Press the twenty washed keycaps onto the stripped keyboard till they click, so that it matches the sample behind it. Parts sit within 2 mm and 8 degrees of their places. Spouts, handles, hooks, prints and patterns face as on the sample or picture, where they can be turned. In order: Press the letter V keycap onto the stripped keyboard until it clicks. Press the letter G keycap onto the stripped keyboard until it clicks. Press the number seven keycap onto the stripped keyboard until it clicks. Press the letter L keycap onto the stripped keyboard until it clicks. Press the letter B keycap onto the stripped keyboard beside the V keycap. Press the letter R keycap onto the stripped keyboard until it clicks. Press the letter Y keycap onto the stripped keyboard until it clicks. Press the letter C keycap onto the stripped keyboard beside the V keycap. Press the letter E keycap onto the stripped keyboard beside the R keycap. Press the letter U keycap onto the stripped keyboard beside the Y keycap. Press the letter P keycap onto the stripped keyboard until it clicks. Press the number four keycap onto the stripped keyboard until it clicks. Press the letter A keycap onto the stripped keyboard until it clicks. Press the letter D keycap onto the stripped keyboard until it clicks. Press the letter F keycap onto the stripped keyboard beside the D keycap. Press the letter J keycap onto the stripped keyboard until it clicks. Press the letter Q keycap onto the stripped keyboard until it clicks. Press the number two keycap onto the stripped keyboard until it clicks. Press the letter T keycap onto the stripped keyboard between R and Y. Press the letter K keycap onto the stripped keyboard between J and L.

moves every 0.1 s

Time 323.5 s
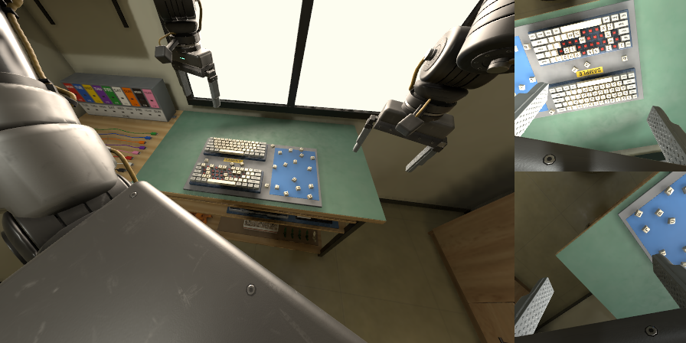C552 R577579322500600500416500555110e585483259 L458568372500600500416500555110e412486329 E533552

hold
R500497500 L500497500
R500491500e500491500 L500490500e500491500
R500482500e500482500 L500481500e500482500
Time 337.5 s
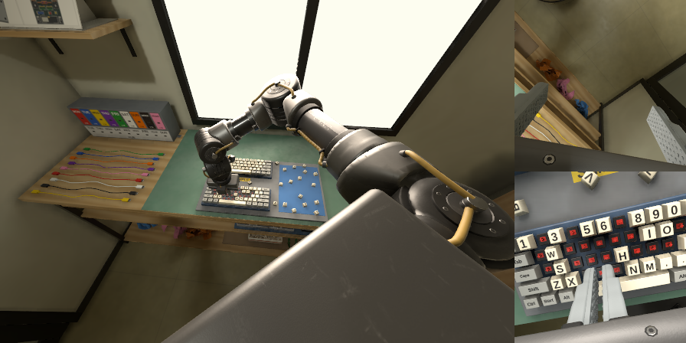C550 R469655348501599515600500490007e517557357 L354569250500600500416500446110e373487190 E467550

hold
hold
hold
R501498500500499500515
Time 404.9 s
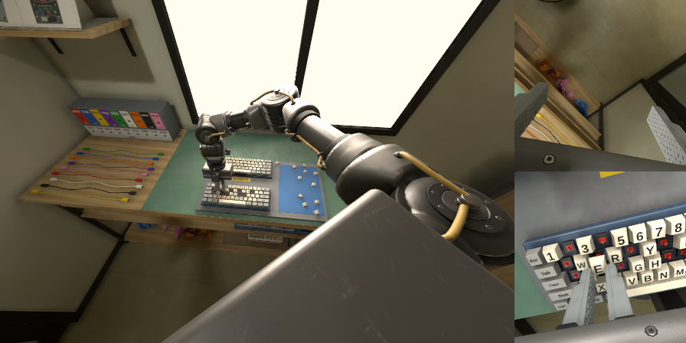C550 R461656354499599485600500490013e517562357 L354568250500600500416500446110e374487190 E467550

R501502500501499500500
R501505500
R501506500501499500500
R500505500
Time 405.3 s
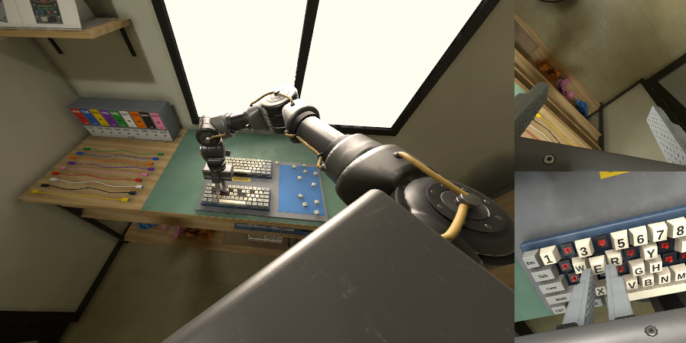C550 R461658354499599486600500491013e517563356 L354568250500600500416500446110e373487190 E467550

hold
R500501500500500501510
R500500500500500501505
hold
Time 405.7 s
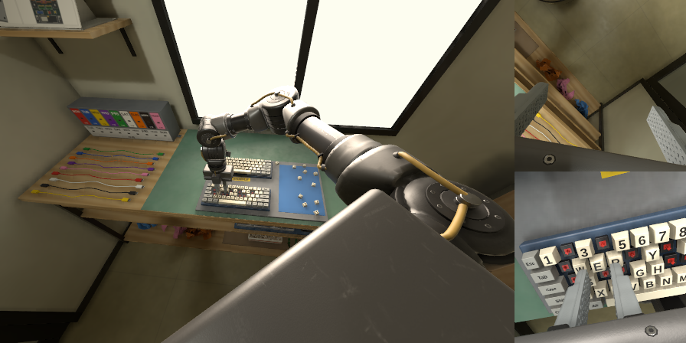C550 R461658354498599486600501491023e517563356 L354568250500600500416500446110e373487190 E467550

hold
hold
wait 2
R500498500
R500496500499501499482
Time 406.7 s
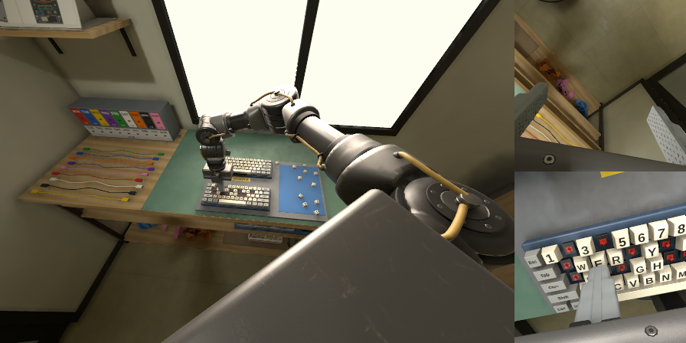C550 R461657354498599485599500490000e517563356 L354568250500600500416500446110e374487190 E467550

R501506500
R501511500
R500513500
R500516500
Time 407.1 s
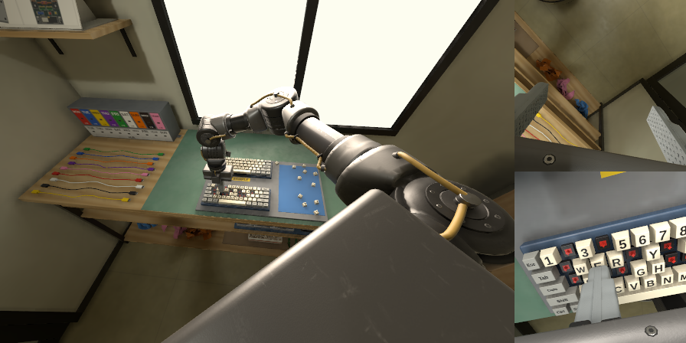C550 R461658354498599485599500490000e516564357 L354568250500600501416500446110e373487191 E467550

hold
R500515500
hold
hold
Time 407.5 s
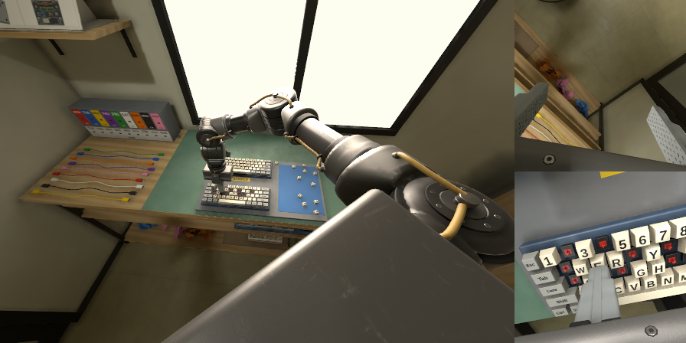C550 R460659355498599486599500490000e516564357 L354568250500600501416500446110e373487191 E467550

hold
R500509500
R501502500499499500522
R501495500499500500500
R505489499
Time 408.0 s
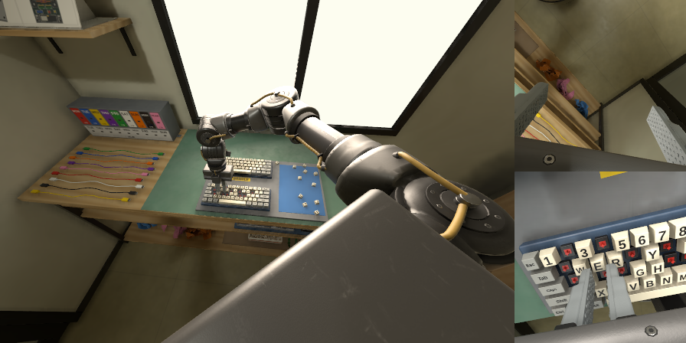C550 R461657354499599485599500490021e517564356 L354568249500600500416500446110e374487190 E467550

R518483498500504500500
R534483497500507500500
R552488497500510500500
R563493498500512500500
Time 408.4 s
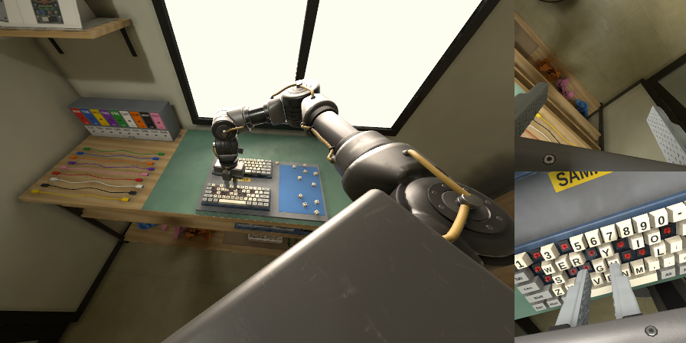C550 R476652353497599486598500480022e531561361 L354568250500600501416500446110e374487190 E467550

R570495497499514500500e574496510
R571495496499515500500
R570496495499514500500
R570499495500514500500
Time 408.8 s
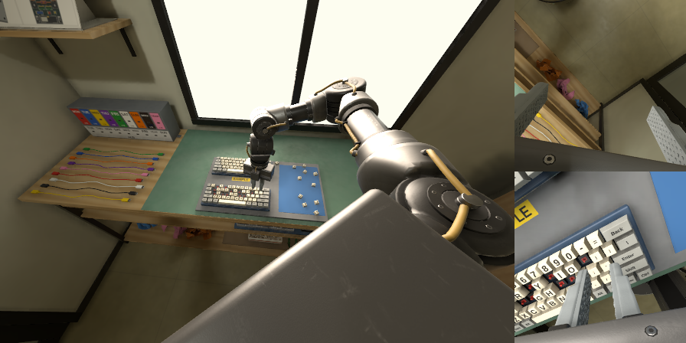C550 R503650351494599486592500461022e560560363 L354568250500600500416500446110e373487190 E467550

R571502496500514500500
R571505496499514500500
R570509497499514499500
R567513496500514499500e563499472
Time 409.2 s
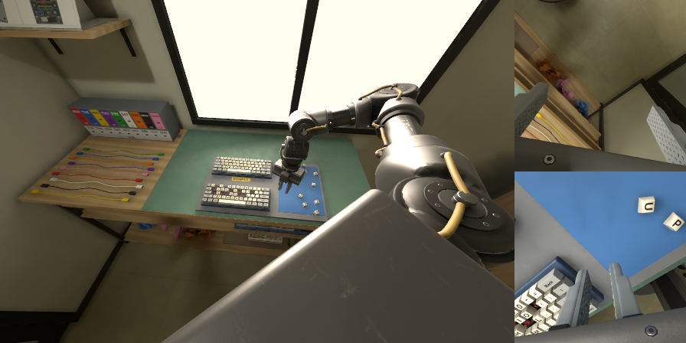C550 R527652350492599487584500446022e589560356 L354568249500600500416500446110e373487190 E467550

R558517496500512499500e552500473
R545520497500509500500e537501478
R526519499e519506487
R511514500500502500500e507504495
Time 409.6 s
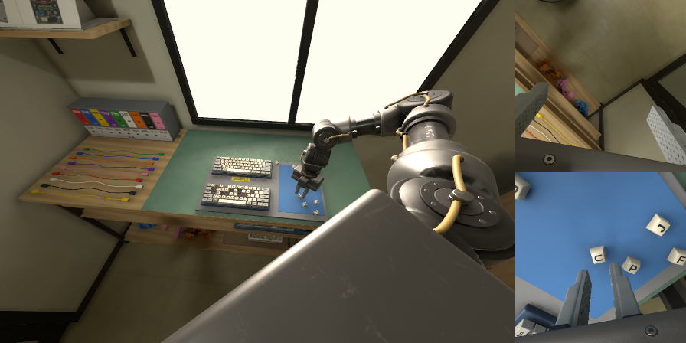C550 R546660349490599489577500436022e605561347 L354568250500600500416500446110e373487190 E467550

R502508500e499503500
Re500501500
hold
hold
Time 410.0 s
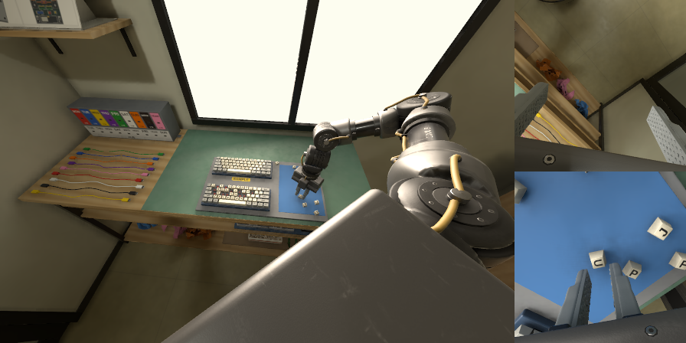C550 R547661349490599489576500435022e605562347 L354568250500600500416500446110e373487190 E467550

hold
R500505500
R499508500500501500500
R499508500
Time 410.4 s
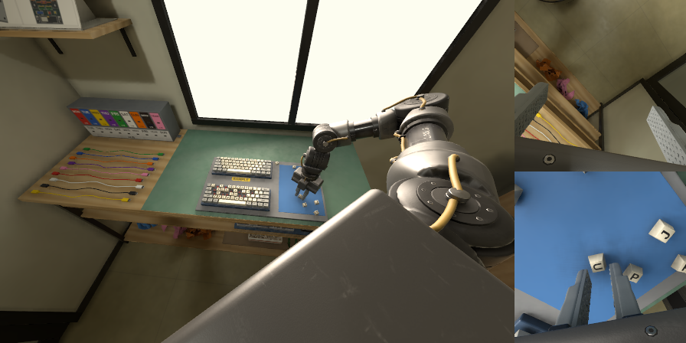C550 R547663349490599489576500435022e605563347 L354568250500600500416500446110e373487190 E467550

R499503500500501500487
hold
hold
R500500500
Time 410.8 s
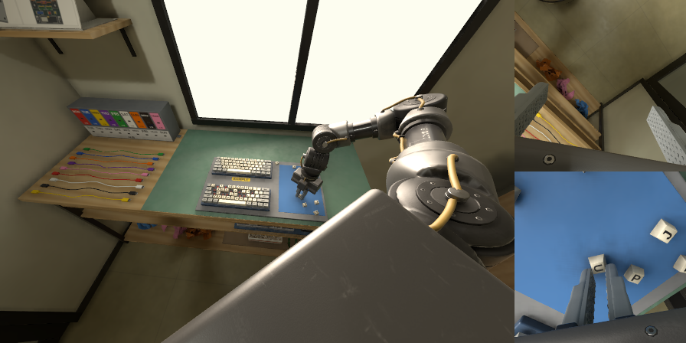C550 R547664349490599489576500434013e604563347 L354568250500600500416500446110e373487190 E467550

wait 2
R500499500
R499493500500498500490
R496484500500495500500
R486475500500486500500
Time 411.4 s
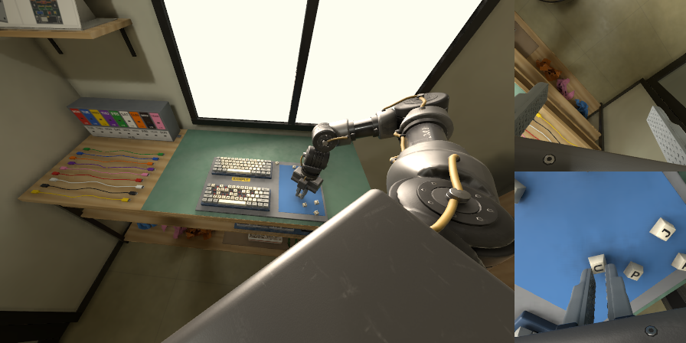C550 R546661349490599488577500437013e605562347 L354568249500600500416500446110e373487190 E467550

R474471501500475500500
R460475502500461500500
R451482503500452499500e438492531
R446490504500447499500e428493530
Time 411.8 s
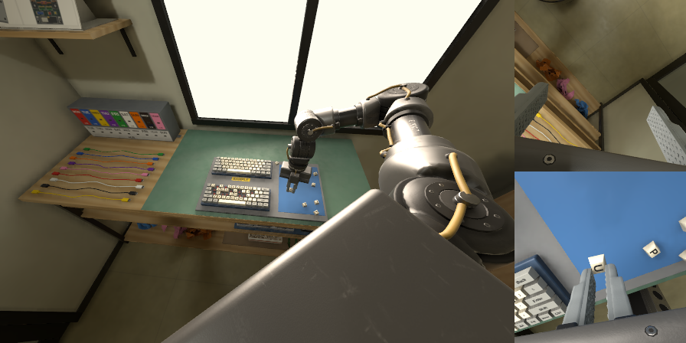C550 R532652350497599485598500479013e590559356 L354568250500600500416500446110e373487190 E467550

R444494504500447500500e423486525
R444498504500446500500e420487519
R445500504500446500500e420489512
R446503504500446500500e424495505
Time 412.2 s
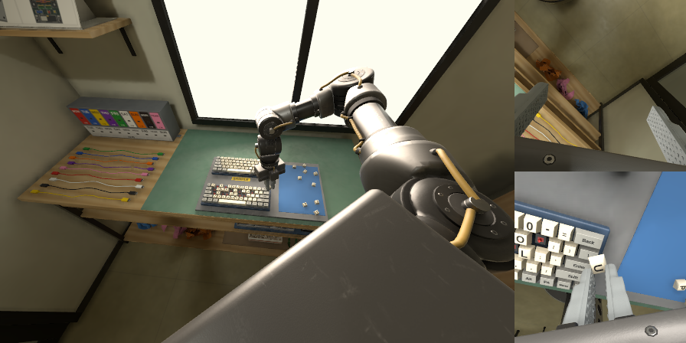C550 R511650351508599487587499549013e559554364 L354568249500600500416500446110e374487190 E467550

R444503505500446501500e427494499 Le499498500
R446506505500447501500
R449506505500451501500
R460509504500461500500
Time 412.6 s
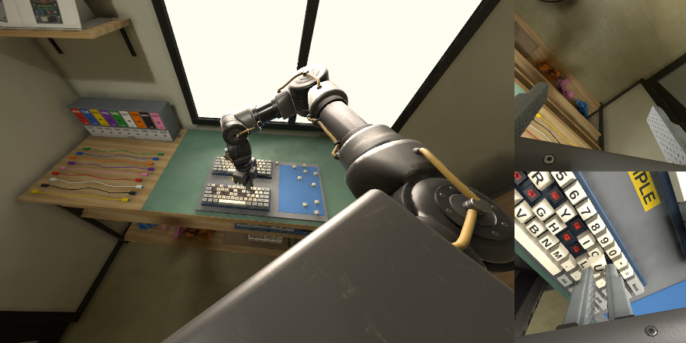C550 R490652353514599494534500594013e532553362 L354568250500600500416500446110e374487190 E467550

R473510503501473500500
R488509502501486501500
R496507501
R500504500
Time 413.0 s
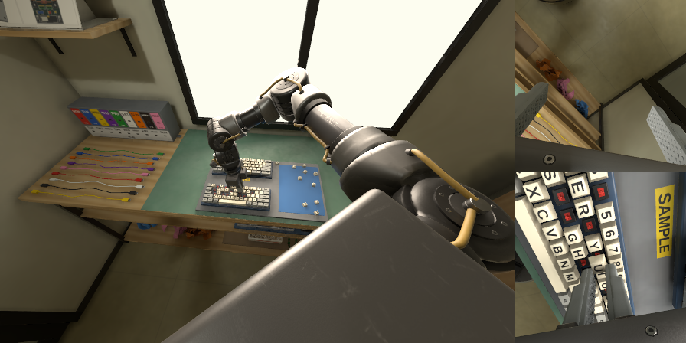C550 R483655354515599499510500600013e523554359 L354568250500600500416500446110e374487190 E467550

hold
hold
hold
R501502500
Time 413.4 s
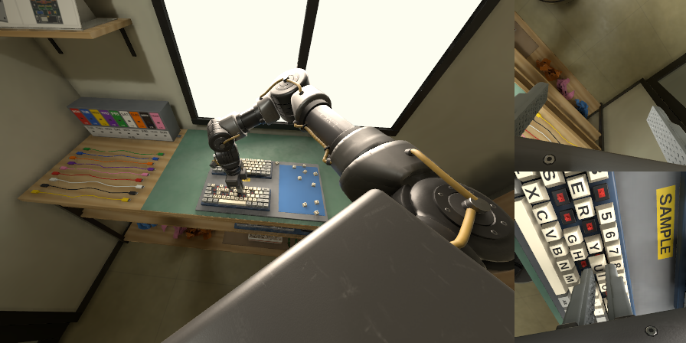C550 R482656354515599499510500600013e523555359 L354568250500600500416500446110e373487190 E467550

R501505500
R501506500
R500505500
hold
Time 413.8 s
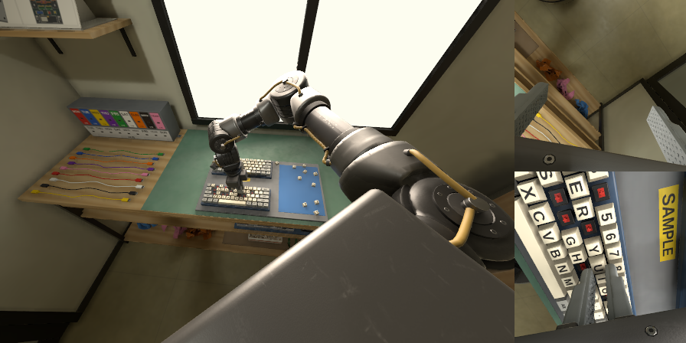C550 R482658354515599499510500600013e523556359 L354568249500600500416500446110e373487190 E467550

R500501499500500500510
R500500499500500500506
hold
hold
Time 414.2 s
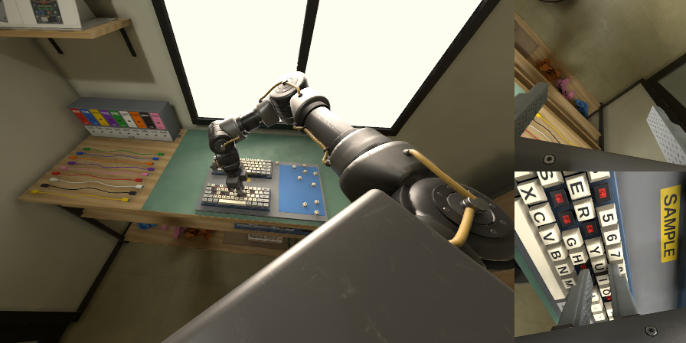C550 R482658354515599499510500600019e523556359 L354568250500600500416500446110e373487190 E467550

hold
R500498500
R500496500500500500481
hold
hold
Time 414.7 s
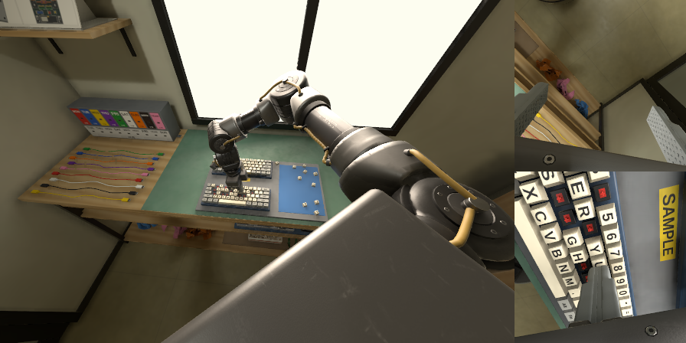C550 R482657354515599499510500600000e523556359 L354568250500600500416500446110e373487190 E467550

hold
R500501501
R500505501
R500510500
R500513499
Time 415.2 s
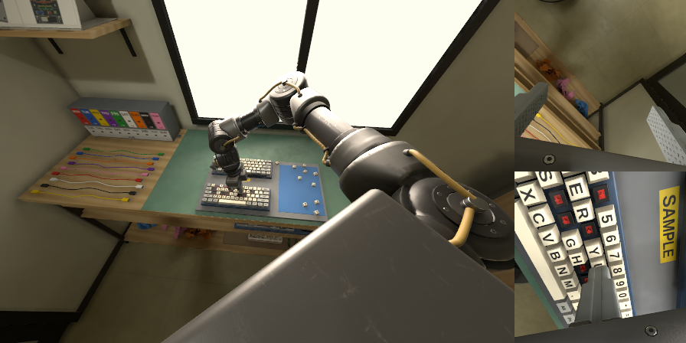C550 R482658354515599499510500600000e523557359 L354568250500600500416500446110e373487190 E467550

R501516499
hold
hold
hold
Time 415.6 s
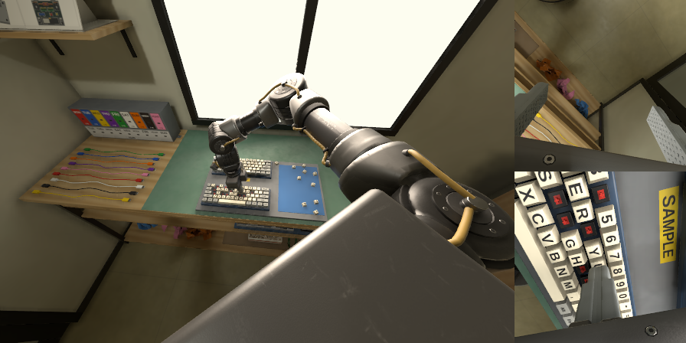C550 R482659355514599500510499600000e522557360 L354568250500600501416500446110e373487191 E467550

R501515499
hold
R501512499
R501505499
R501498499498500499522
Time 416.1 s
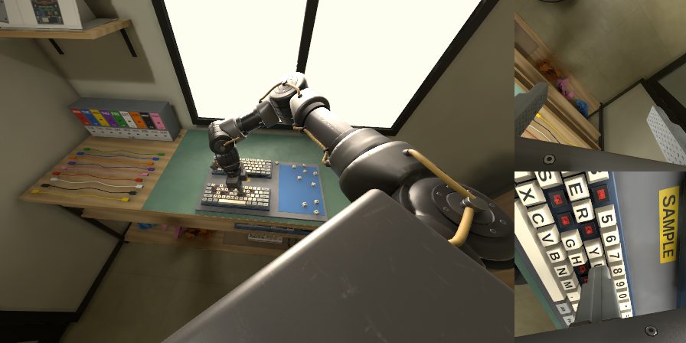C550 R482658354514599499510499600000e523557359 L354568250500600500416500446110e373487190 E467550

R502491499499501499500
R511485497500506500500
R525483493500513500500
R542486490500521500500
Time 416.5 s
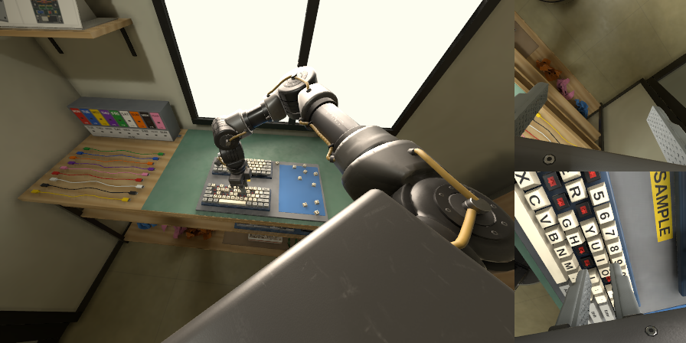C550 R489653353515599497521500598022e528554361 L354568250500600500416500446110e374487190 E467550

R557491487499529500500e558494511
R565494486500534500500
R568496485500535500500
R568498484500535500500
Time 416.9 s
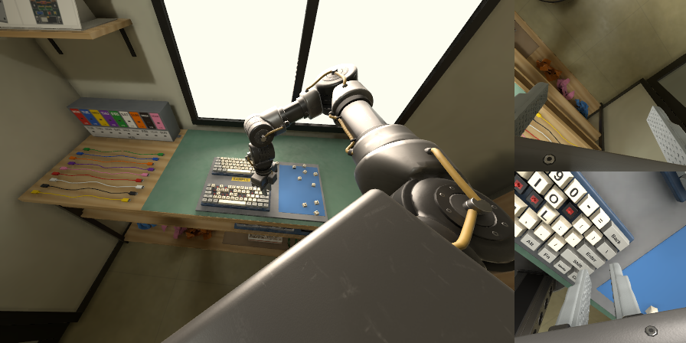C550 R510651348512599492557500582022e553553364 L354569249500600500416500446110e373487190 E467550

R568500483499536500500
R567505484499536499500
R567510485499535499500
R561515486499532500500
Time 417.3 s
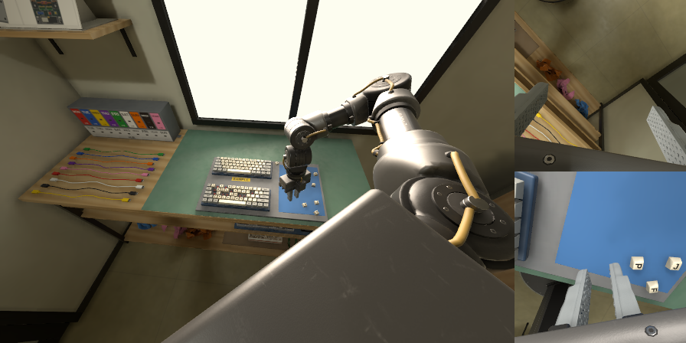C550 R540654341506599486591500541022e584556358 L354569249500600500416500446110e373487190 E467550

R550519489500526500500
R535520492500518499500
R517517496500509499500
R505511499
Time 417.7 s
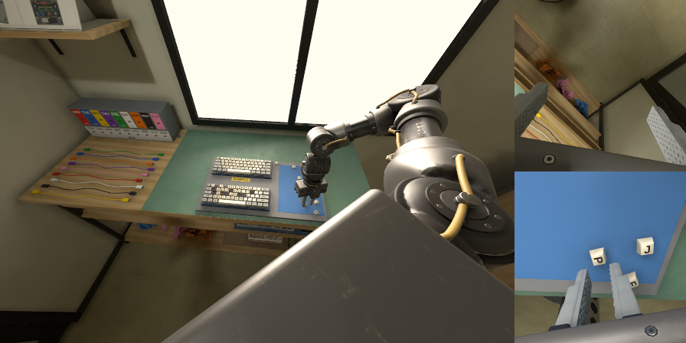C550 R551661338503599485598500521022e600560350 L354568250500600500416500446110e373487190 E467550

hold
hold
hold
R500505500500501500500
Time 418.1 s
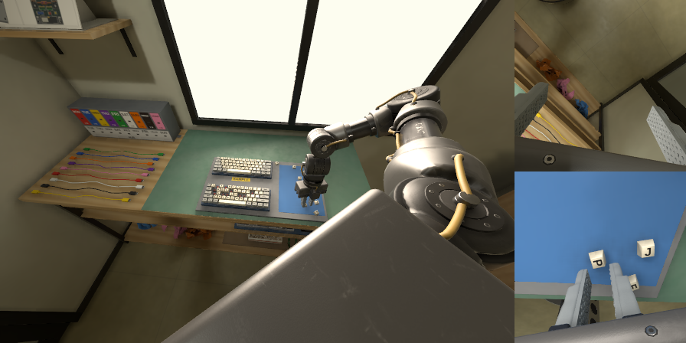C550 R552661338504599485598500521022e600560350 L354569250500600500416500446110e373487190 E467550

R500509500
R500509500
R499504500500500501487
hold
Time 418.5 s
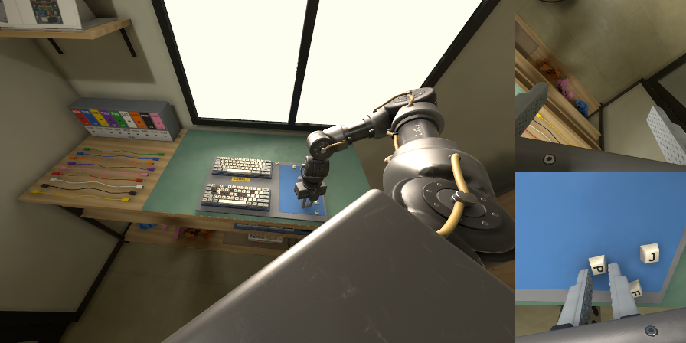C550 R552664338503599485598500520014e600562350 L354569249500600500416500446110e373487190 E467550

hold
hold
R500498500
R499492500500499500500e498492502
R495484501500496500490e495489504
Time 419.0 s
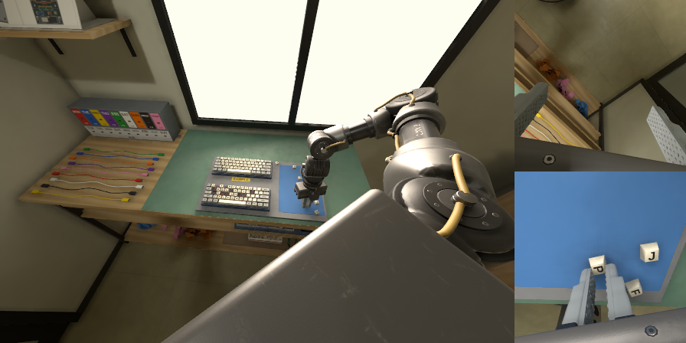C550 R552663338503599485598500520013e600560350 L354569249500600500416500446110e373487190 E467550

R481475505500486500500
R464470509500476499500
R444473515500463499500
R430482518500455499500
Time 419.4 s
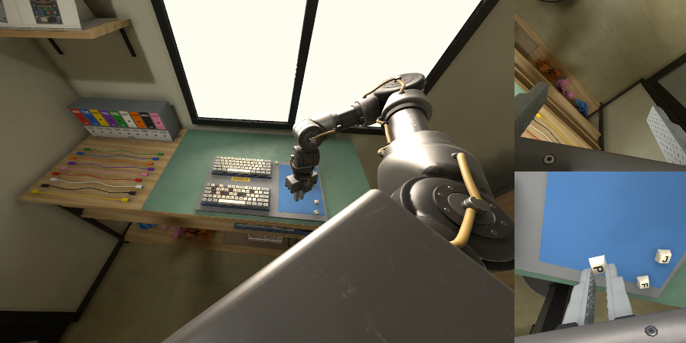C550 R539652342507599487588500548013e586555358 L354568250500600500416500446110e373487190 E467550

R423492520500450500500
R422499520500449500500e407494514 Le499500500
R427505519500452501500e414496506
R436508517501457501500
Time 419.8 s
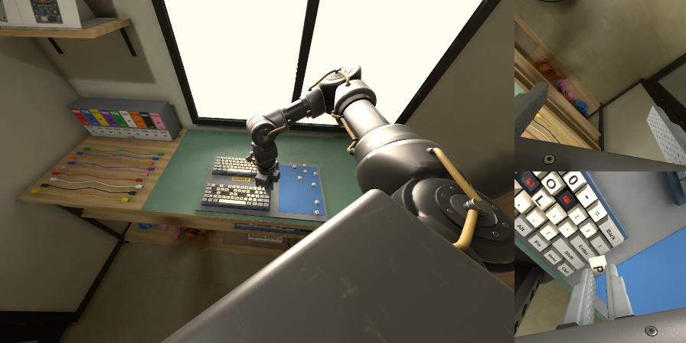C550 R513651348514599493546500589013e551552364 L354568250500600500416500446110e373487190 E467550

R454510512501469501500
R474511507501483501500
R491510503500493501500
R499507501
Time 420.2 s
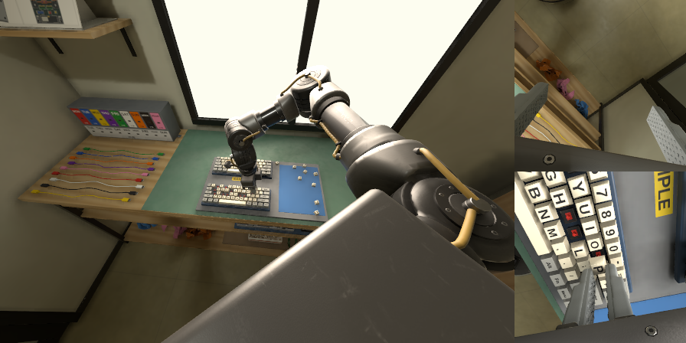C550 R497655353515599499510500599013e537554363 L354569250500600500416500446110e374487190 E467550

R501504500500500500500
hold
hold
hold
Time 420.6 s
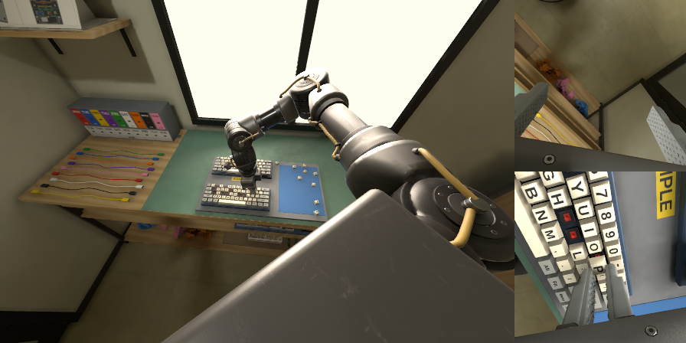C550 R497656353515599499510500599013e536555363 L354568250500600500416500446110e373487190 E467550

hold
R500502500
R500504500
R500505500
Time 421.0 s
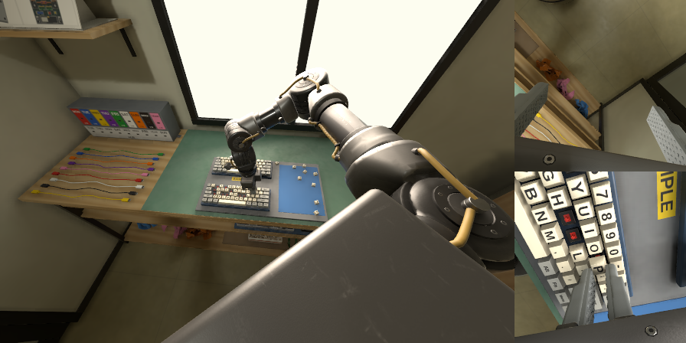C550 R496657353515599499510500599013e536556362 L354568250500600500416500446110e373487190 E467550

R499505500500500501500
hold
R500502500500500500510
R501500500500500500505
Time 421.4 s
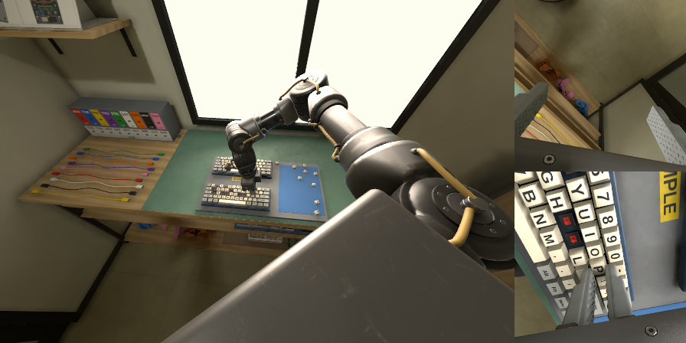C550 R496658353514599498510500599017e536557362 L354568250500600500416500446110e373487190 E467550

hold
hold
hold
R500498500
R501496500500500499482
